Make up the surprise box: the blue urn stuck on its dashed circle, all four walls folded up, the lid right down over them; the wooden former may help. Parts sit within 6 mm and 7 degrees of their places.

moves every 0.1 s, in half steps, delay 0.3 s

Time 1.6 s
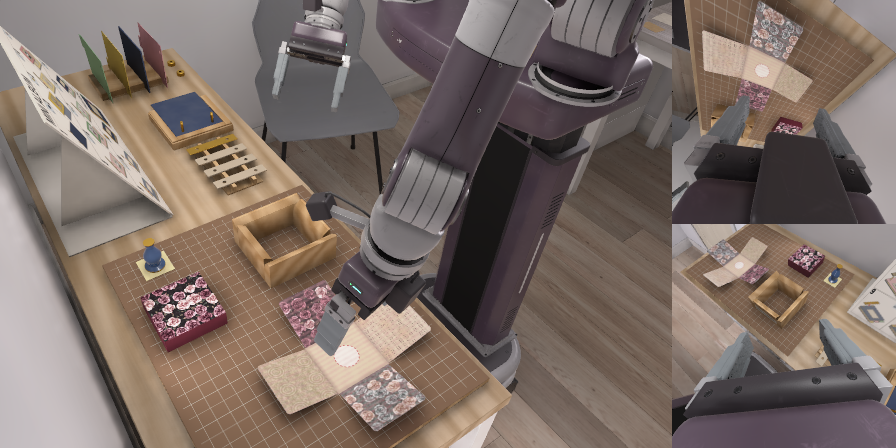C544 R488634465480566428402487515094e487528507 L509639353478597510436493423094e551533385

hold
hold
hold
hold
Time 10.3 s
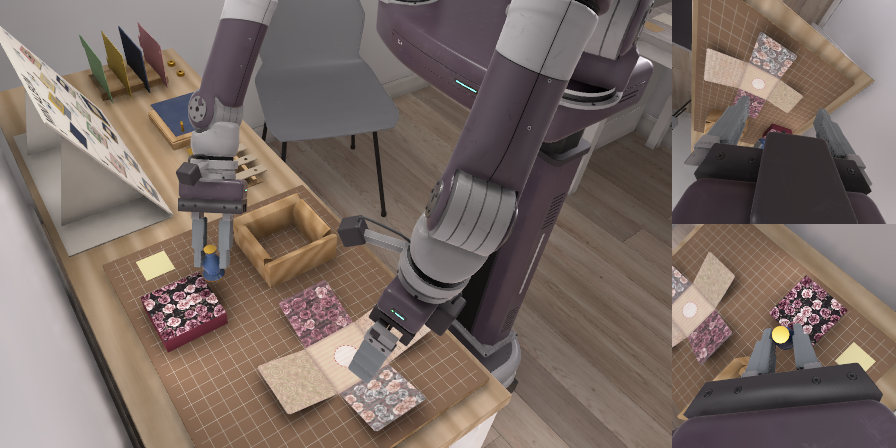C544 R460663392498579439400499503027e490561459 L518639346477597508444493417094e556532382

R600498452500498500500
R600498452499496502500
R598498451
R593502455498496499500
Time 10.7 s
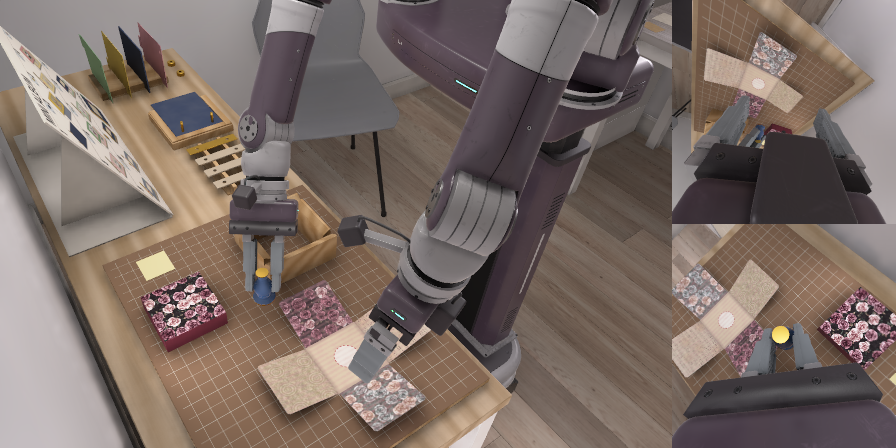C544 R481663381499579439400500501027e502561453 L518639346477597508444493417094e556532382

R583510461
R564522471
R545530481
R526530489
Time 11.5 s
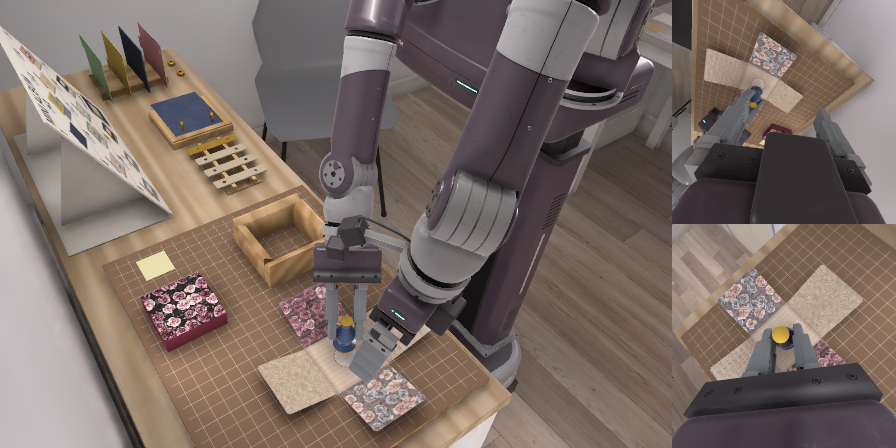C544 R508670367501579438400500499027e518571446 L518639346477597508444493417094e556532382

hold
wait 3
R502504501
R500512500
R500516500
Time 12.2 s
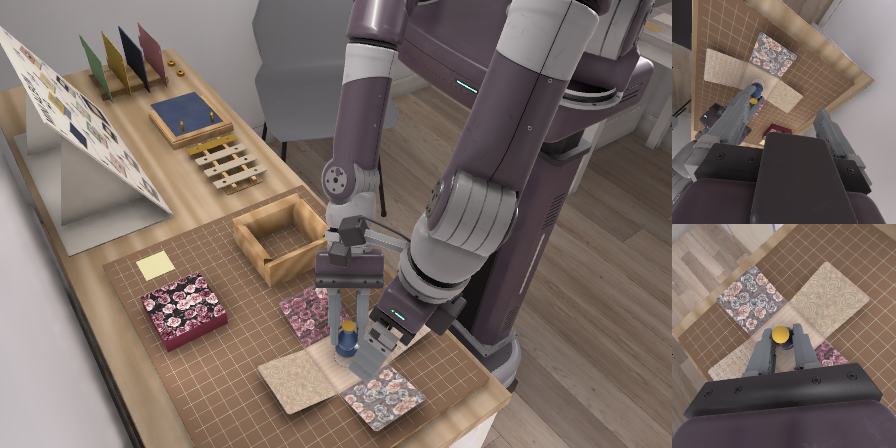C544 R508671367501579438400500499027e519572446 L518639346477597508444493417094e556532382

R501514503
R502512501
R501510503
hold
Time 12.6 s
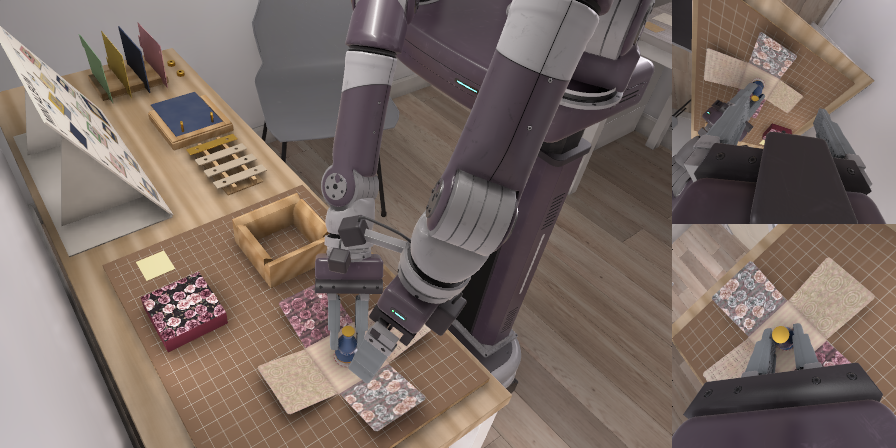C544 R508674366501579438400500499027e518576446 L518639346477597508444493417094e556532382

hold
hold
R500496504
R500486504
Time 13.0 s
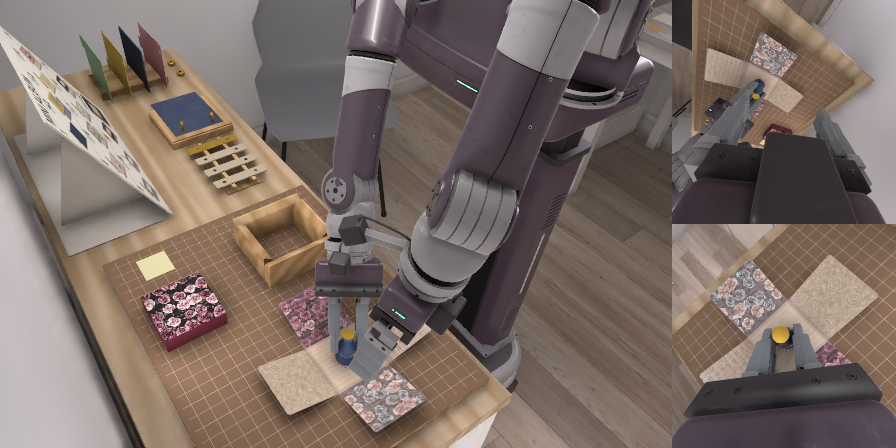C544 R508675366501578438400501499027e518577446 L518639346477597508444493417094e556532382

R501478503
R503476504
R503482504
hold
hold
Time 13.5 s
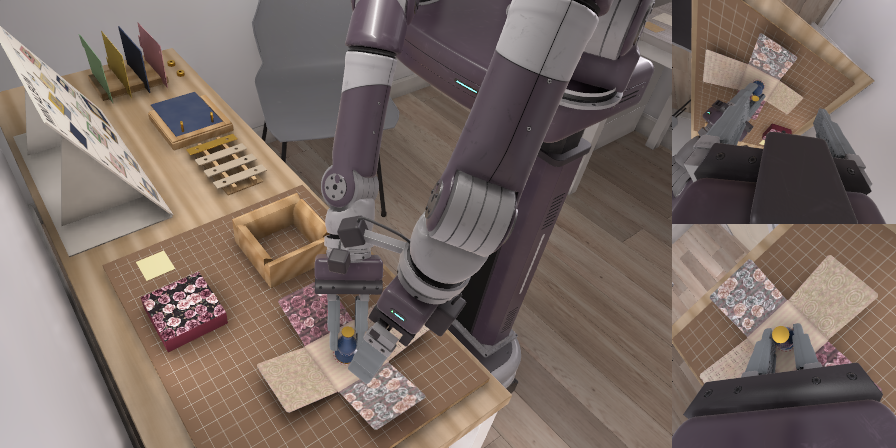C544 R508673366501578438400500499027e519573446 L518639346477597508444493417094e556532382

hold
hold
hold
hold
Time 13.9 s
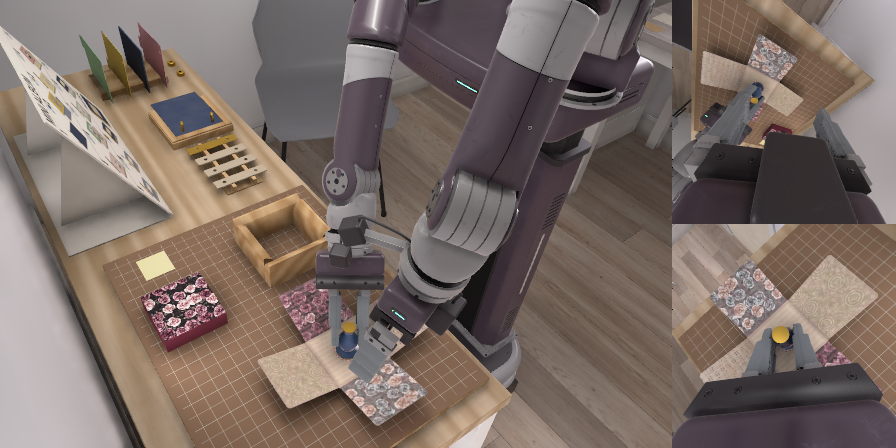C544 R508671366501579438400500499027e519573446 L518639346477597508444493417094e556532382

R497486510
R492474518
R486454533
R479442550
R469442568
R461452583
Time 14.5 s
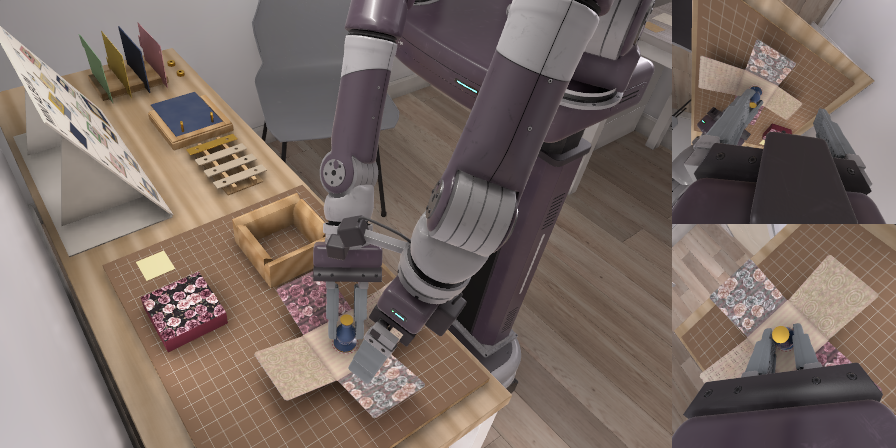C544 R506666370501578438400500499027e518567449 L518639346477597508444493417094e556532382

R455472594
R452488599
R451498601
R452500599501500498500
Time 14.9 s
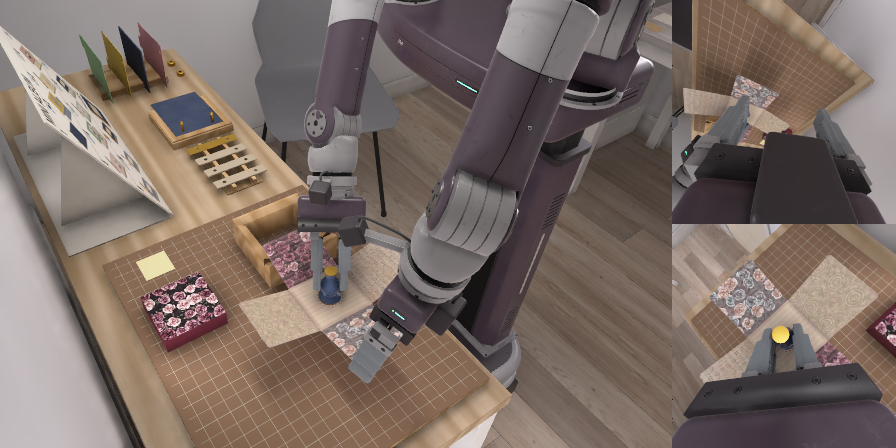C544 R499656385501578438400500499027e514555460 L518639346477597508444493417094e556532382

R454500600e461480542 Le500502500
R455500598e458480539 Le500504500
R459504587500500500500
R466508570
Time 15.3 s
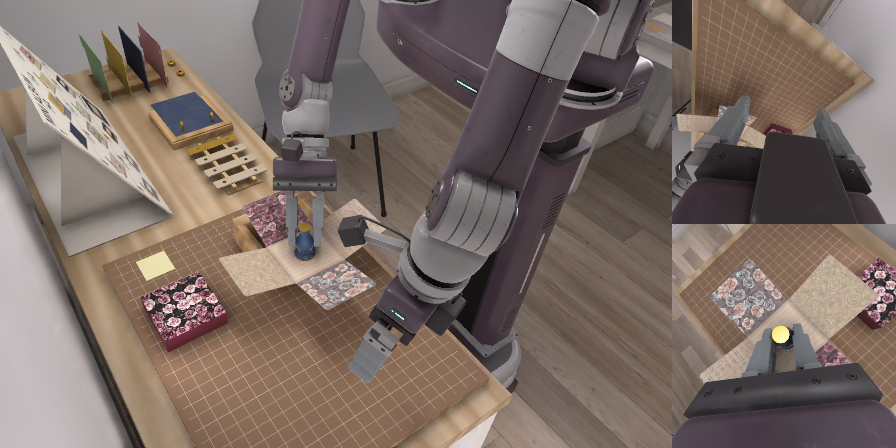C544 R488656406501578438400501499027e508551471 L518639346477597508444493417094e556532382

R480516544500500500500
R491520520
R499514506
R501504503
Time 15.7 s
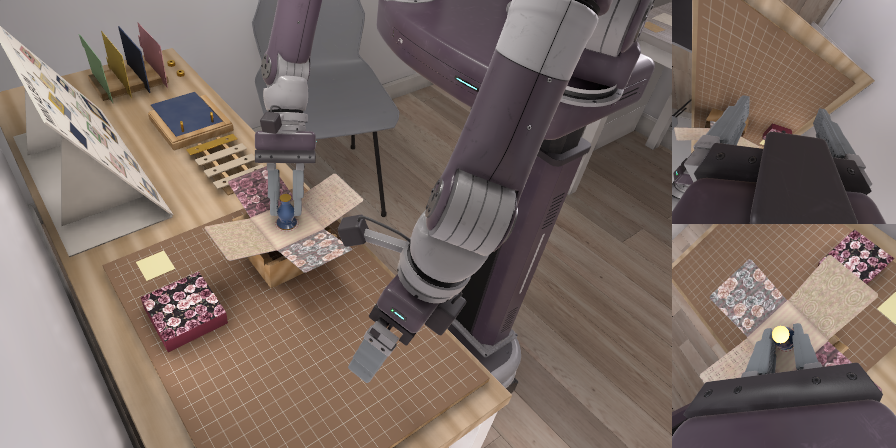C544 R481658420502578438400501499027e502550478 L518639346477597508444493417094e557533382

hold
hold
hold
hold
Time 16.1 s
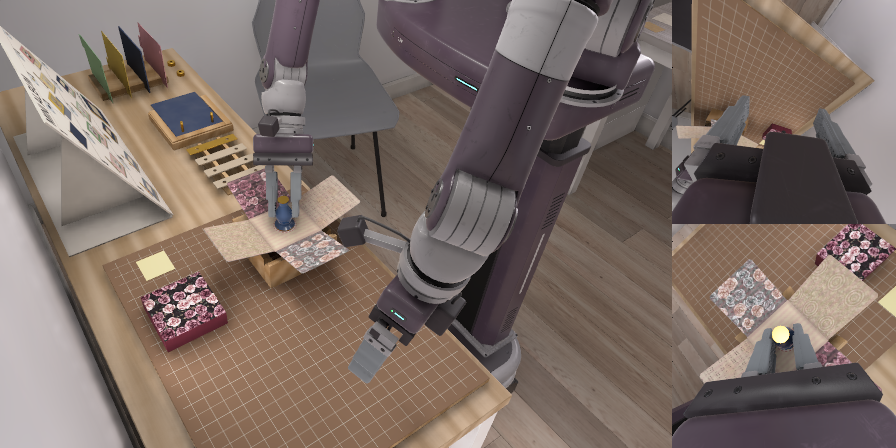C544 R481660421501578438400501499027e501552478 L518639346477597508444493417094e557533382

hold
R499504502
R499508502
R498512504
R498510504501500503517
hold
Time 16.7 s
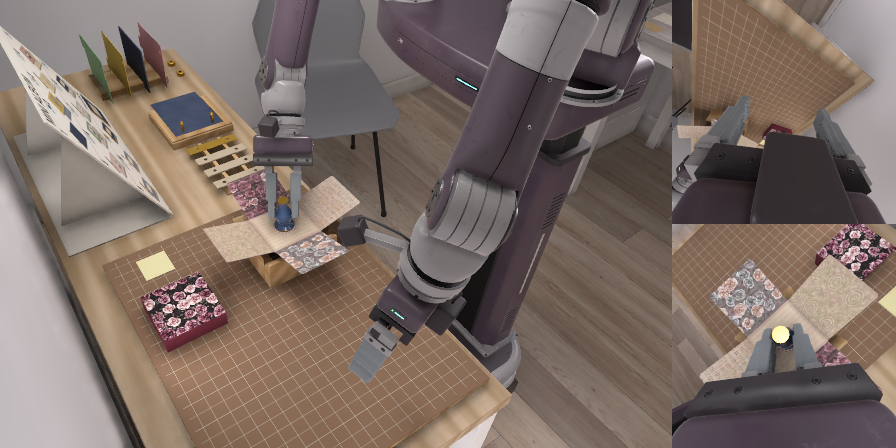C544 R481661421502578438400501499027e501553477 L518639346477597508444493417094e556533382

R501500503500500500500
hold
R501500503
R501500503504498502500
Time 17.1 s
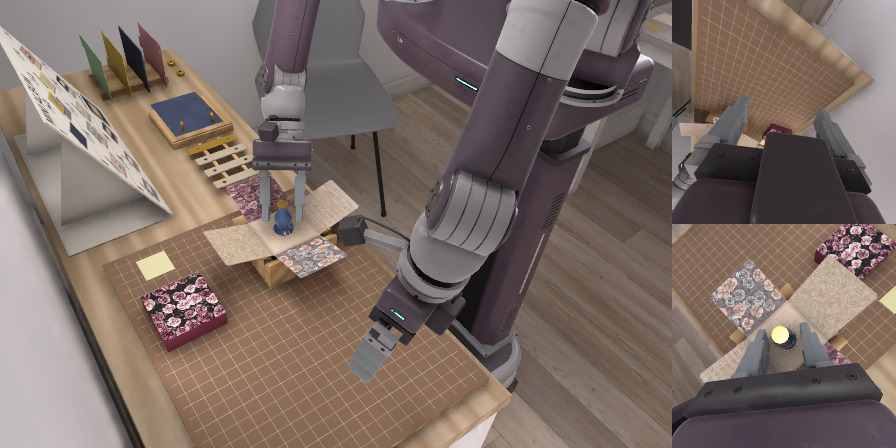C544 R480663421501578438400500499044e501554477 L518639346477597508444493417094e556533382

R501502503508494502500
R504502502514486503500
R504504502519482506500
R503506504525478509500
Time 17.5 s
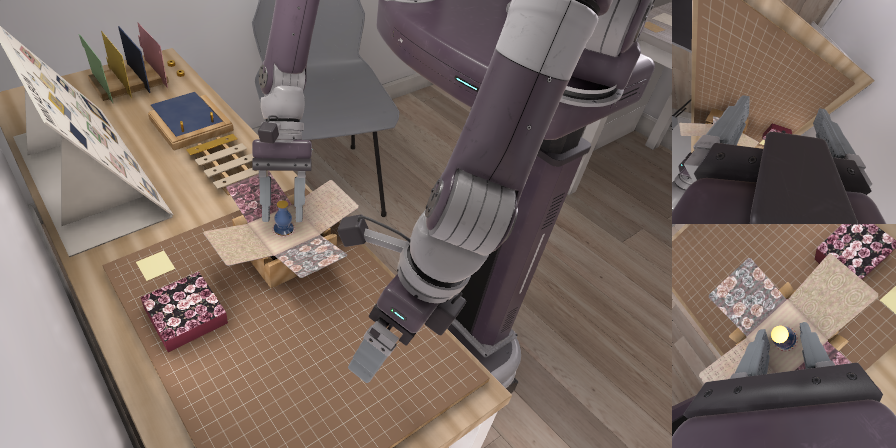C544 R480663421502580440400500497044e500554476 L518639346477597508444493417094e556533382

R501506503526476510500
R501506503529474509500
R500506504529474509500
R500504504529474509500
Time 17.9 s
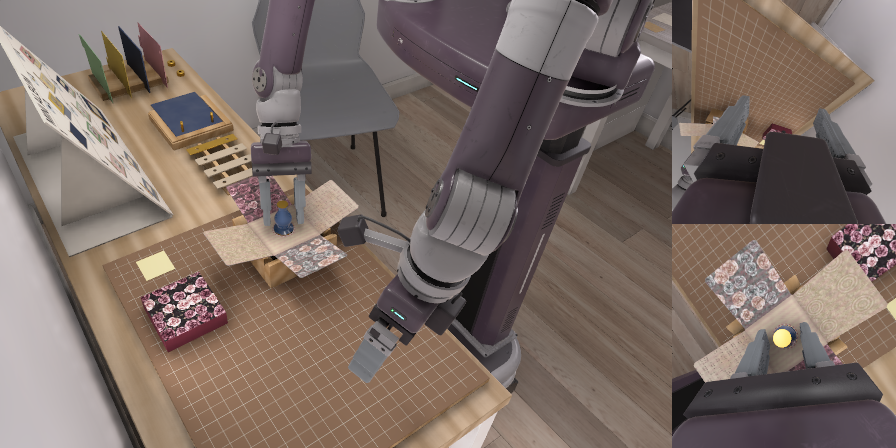C544 R481665421505589455402496481044e498550469 L518639346477597508444493417094e557533382

R501504503526474510500
R499504502526476510500
R499502502525476509500
R499502502525476509500
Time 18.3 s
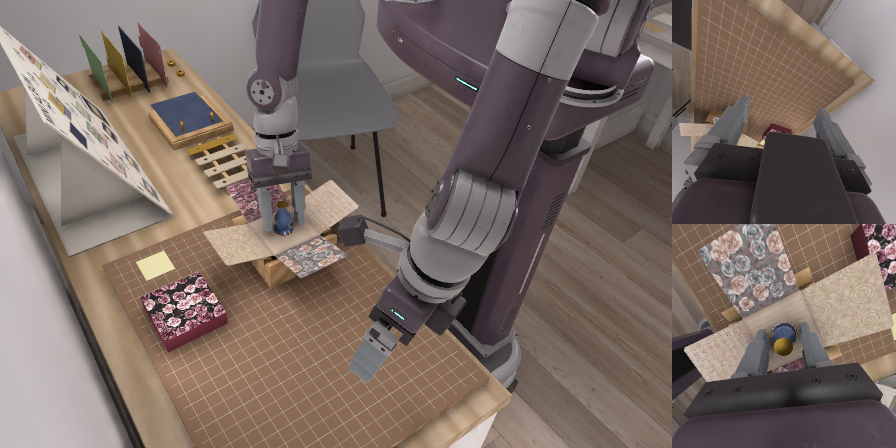C544 R481666421506597476407496462044e494546457 L518639346477597508444493417094e557532382

R499502502523478508500
R496504503518484508500
R495506502511490506500
R495514502
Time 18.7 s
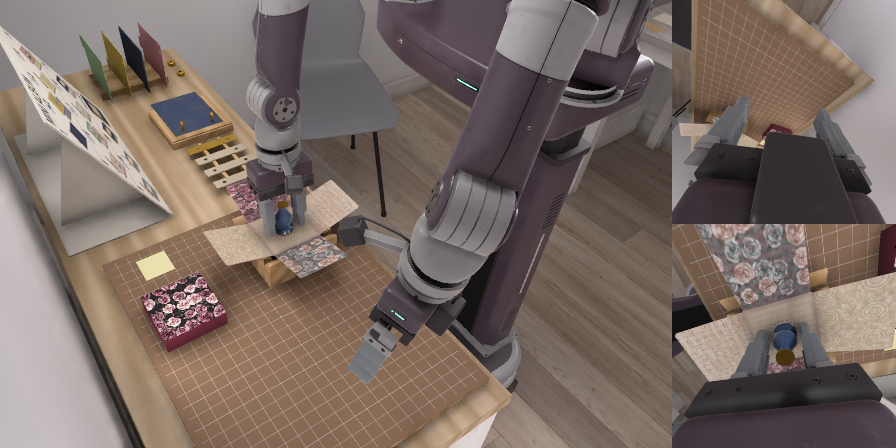C544 R481668422503600495415499447044e494546447 L518639346477597508444493417094e557532382

R498522504
R501528503500500500500
R501532503
R501540503
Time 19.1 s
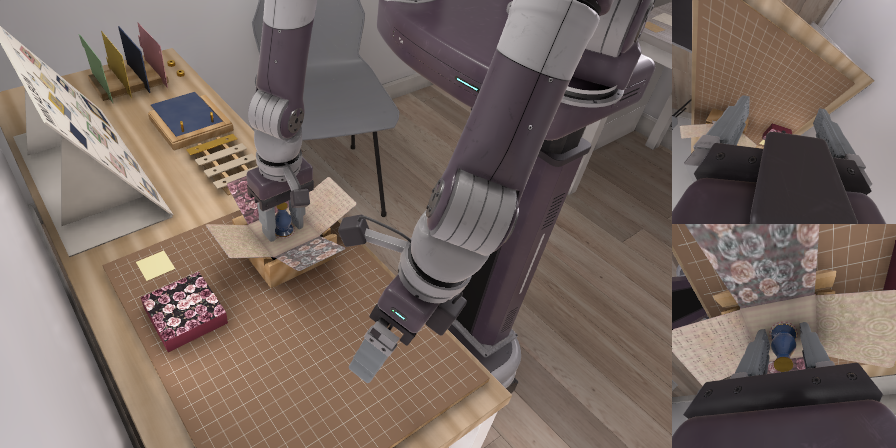C544 R480671422500600499418500443044e495549446 L518639346477597508444493417094e557532382

R499544502
R499536502
R501520503
R501508503
